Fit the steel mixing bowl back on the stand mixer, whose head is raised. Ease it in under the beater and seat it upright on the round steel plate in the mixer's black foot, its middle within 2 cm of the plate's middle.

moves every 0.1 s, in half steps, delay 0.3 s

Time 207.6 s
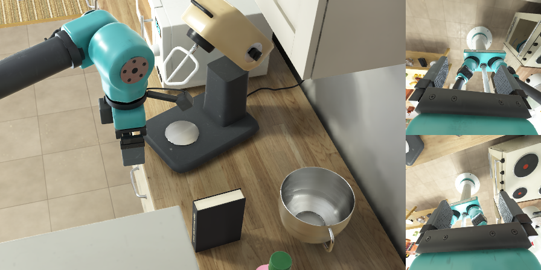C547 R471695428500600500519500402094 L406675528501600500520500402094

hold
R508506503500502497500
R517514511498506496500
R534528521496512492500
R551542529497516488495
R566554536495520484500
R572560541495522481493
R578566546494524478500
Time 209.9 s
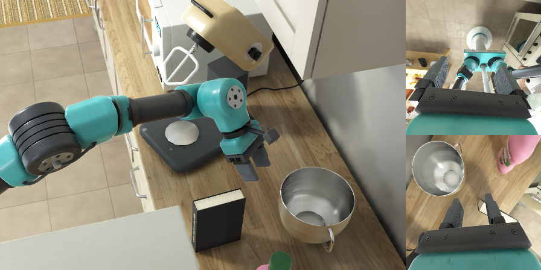C547 R539755458544582462443493418046 L406675528501600500520500402094

R545552484495516486500
R529536485497510490500
R515520487498506493500
hold
R500502500
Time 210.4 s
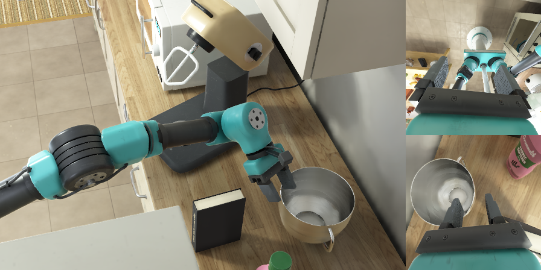C547 R554772456548572450428499431046 L406675528501600500520500402094

hold
hold
R505506497
R513516490500500500496
R520530480
R527540473500500500483
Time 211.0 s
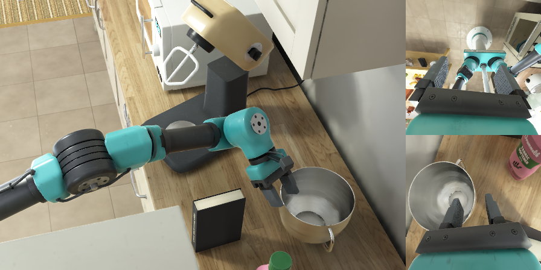C547 R556774454548571448427500432046 L406675528501600500520500402094

R528544471
R524540476500500500487
R519530479
R514524485
R509514492
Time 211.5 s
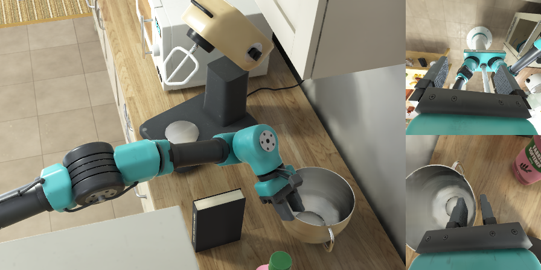C547 R561783448548571448427500432024 L406675528501600500520500402094

hold
hold
R501504498500500500480
hold
hold
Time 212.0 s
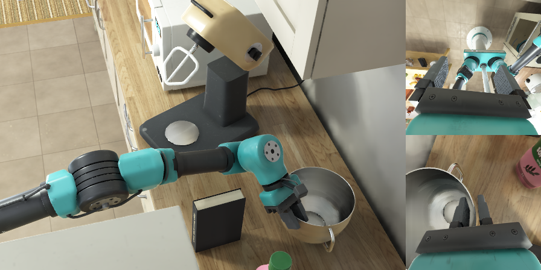C547 R564787446548571448427500432020 L406675528501600500520500402094

hold
R500502500
R498496499
R497486500
R494470498
R491452498
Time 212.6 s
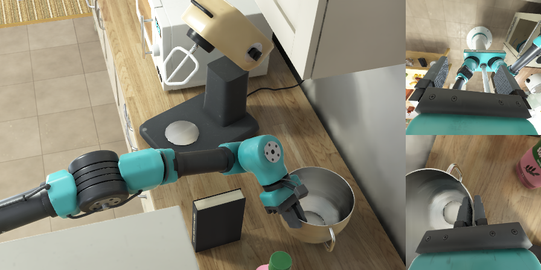C547 R564787445548571449427500432009 L406675528501600500520500402094

R485446496
R482448496
R482458496
R487468497
R493482499
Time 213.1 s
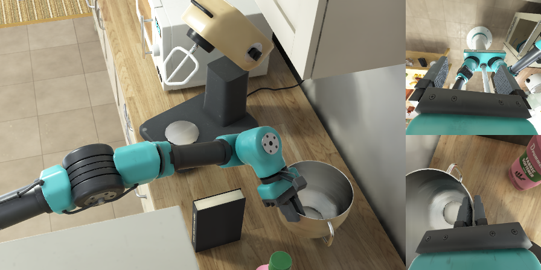C547 R561778444547571448427499432009 L406675528501600500520500402094

hold
R499496502504500495500
hold
hold
hold
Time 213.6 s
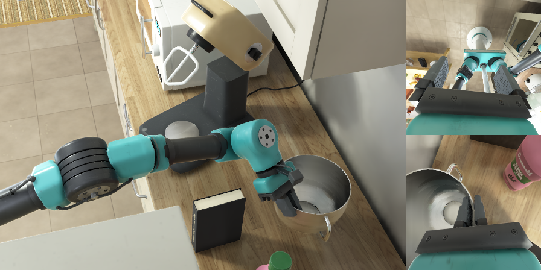C547 R559773444548571448427499432009 L406675528501600500520500402094

hold
hold
R502496501
hold
R502496501
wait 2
R497490510
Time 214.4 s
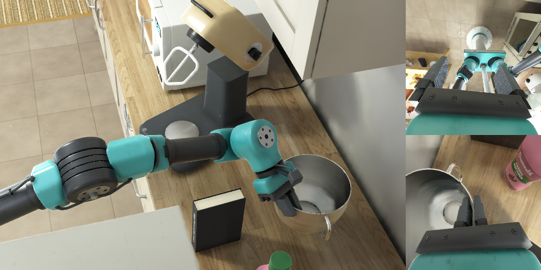C547 R559773444548571448427500432009 L406675528501600500520500402094

R493482522
R487474536
R480468545502498497500
R466462557502496497500
R454462563
R444466563504496498500
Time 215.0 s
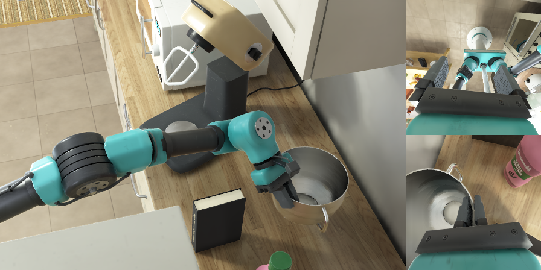C547 R557769449548571448427500432009 L406675528501600500520500402094

R435470564504494498500
R427476557502494497500
R421484555501494498500
R419492548501494498500
R417498547502494497500
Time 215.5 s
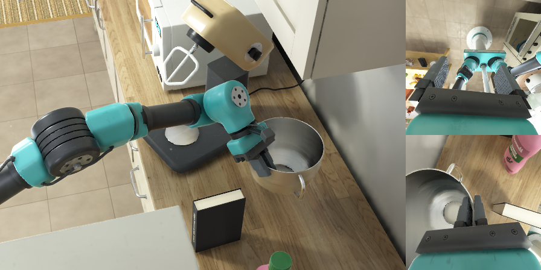C547 R543761466551571451430500428009 L406675528501600500520500402094

R416504543504494498500
R416508543503494500500
R415512540501494498500
R414516539501496498500
R415516538504496498500
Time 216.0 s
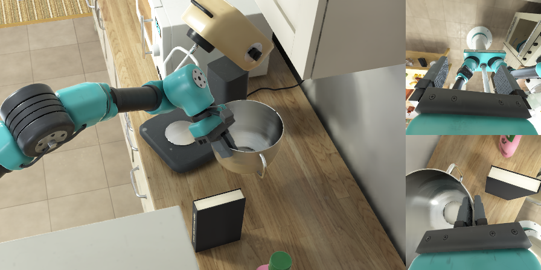C547 R520760479554571454435500424009 L406675528501600500520500402094

R414520539504496498500
R414520539501496498500
R417522542501496498500
R420520544
R421520550
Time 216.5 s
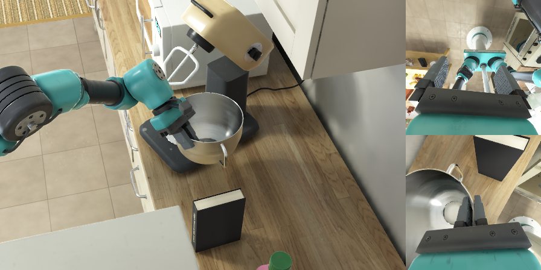C547 R497766490556570457439501421009 L406675528501600500520500402094

R430520560
R443518570
R475516574
R510512571
R528512558
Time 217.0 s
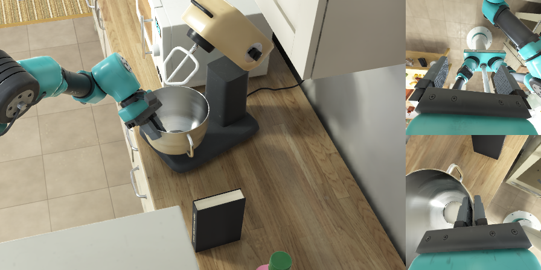C547 R477772504557570457440500420009 L406675528501600500520500402094

R532510540
R527508524
R519506515
R509508507
R503512502
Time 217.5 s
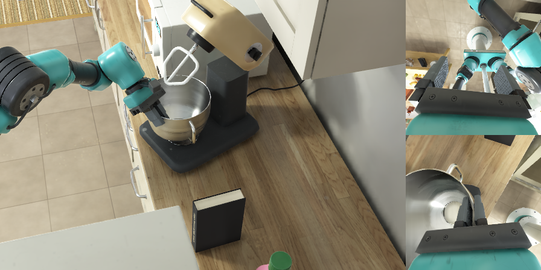C547 R480776519557570457440500420009 L406675528501600500520500402094

hold
R500504500
hold
hold
R500506500498500503521
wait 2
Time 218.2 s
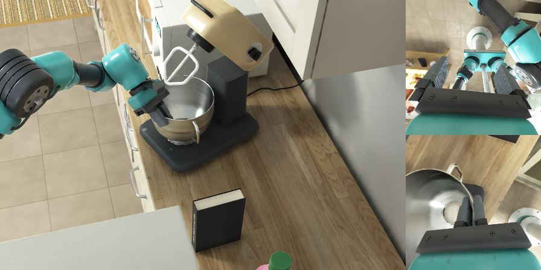C547 R482778520557571458440501420009 L406675528501600500520500402094

R501504498498500499500
hold
hold
R496502502498500499505
R491494505
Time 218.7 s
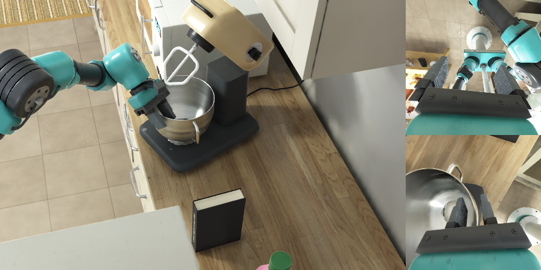C547 R482778520556571458440500420030 L406675528501600500520500402094

R483482512500500500510
R476468514
R467458520500500500519
R455448526
R443446524497500500530
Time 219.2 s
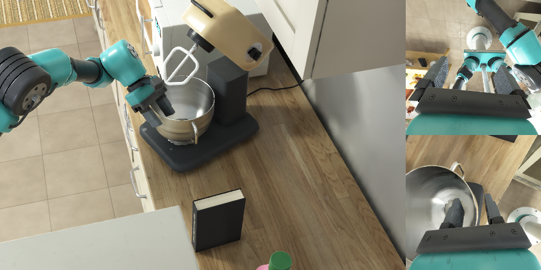C547 R480775522556571458440500420045 L406675528501600500520500402094

R431446520
R430456511500500500522
R434468504
R447478499
R461488498
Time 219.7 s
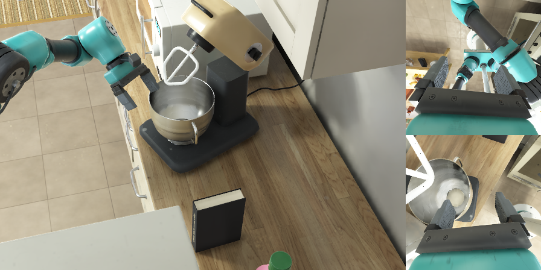C547 R465761528556571457440500420086 L406675528501600500520500402094

R480494497
R491498498
hold
hold
hold
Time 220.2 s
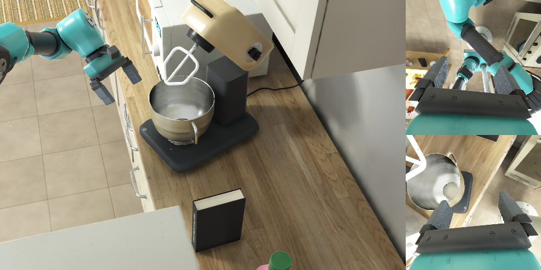C547 R455757528557571457440500420094 L406675528501600500520500402094

hold
hold
hold
hold
hold
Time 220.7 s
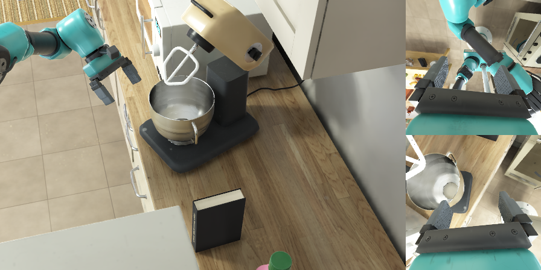C547 R454757528556571457440500420094 L406675528501600500520500402094

hold
hold
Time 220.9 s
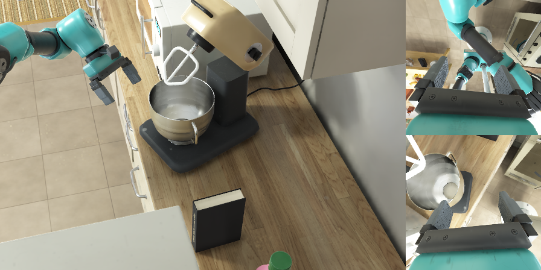C547 R454757528556571457440500420094 L406675528501600500520500402094

hold
hold
hold
hold
hold
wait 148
done
